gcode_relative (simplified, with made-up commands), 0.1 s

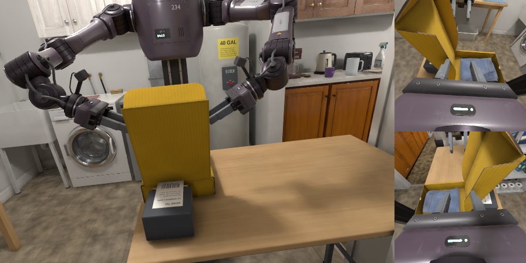R 565 -151 253, 0 87 -49, 100 0 0, 48. L 566 87 251, -3 -88 -48, -100 4 0, 48. Base. Camera 1169 -1 436, -93 7 -35, 10 99 -8

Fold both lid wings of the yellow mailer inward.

T1 G91 G1 X-3.9 Y-1.8 Z0.1 A0.0 B0.0 C0.0 S48.3
T2 G91 G1 X-3.7 Y2.1 Z0.2
